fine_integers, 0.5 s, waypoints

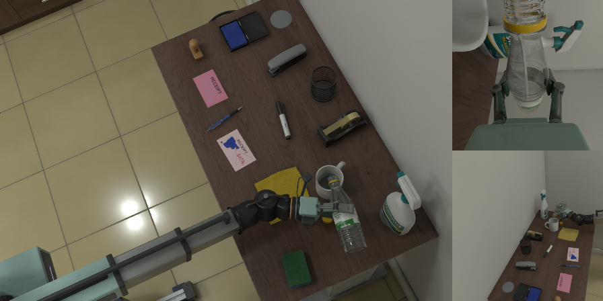R 991 -57 128, 87 -50 0, 0 0 100, 58. Camera 695 -392 1668, 4 39 -92, 91 -39 -13
99135,-5680,12801,14117,8184,8185,5769

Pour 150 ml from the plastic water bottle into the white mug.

99116,-5678,12837,14102,8191,8176,4786
